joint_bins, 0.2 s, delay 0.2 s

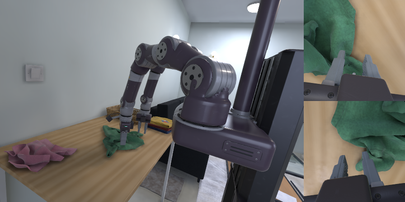R joints 12 49 37 82 -1 12 -119, 427 -267 62, 0 0 -100, 95 31 0, 32. L joints -33 66 14 76 0 22 -108, 443 -64 67, 2 -2 -100, -62 78 -3, 38. Torso joints 821. Base. Camera 39 582 463, 37 -91 -19, -90 -40 14

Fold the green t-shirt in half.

125 129 130 129 127 124 104 86 127 133 127 123 128 129 127 102 128 128 128 128
